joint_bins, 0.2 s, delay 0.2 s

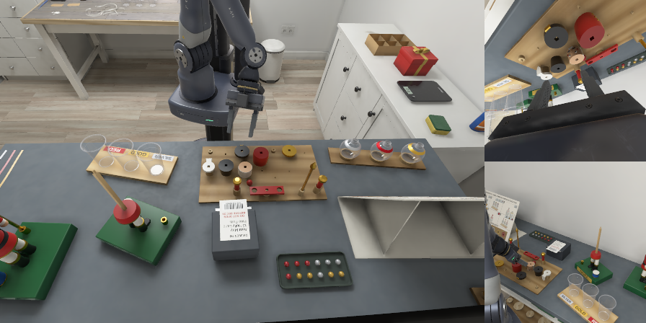R joints -64 16 121 -60 39 -65, 324 255 132, 63 1 -78, 4 100 5, 60. Torso joints 511. Base. Camera 839 378 667, -59 -13 -79, -25 97 3

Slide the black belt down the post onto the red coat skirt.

126 141 130 111 125 151 140 128 128 128 128
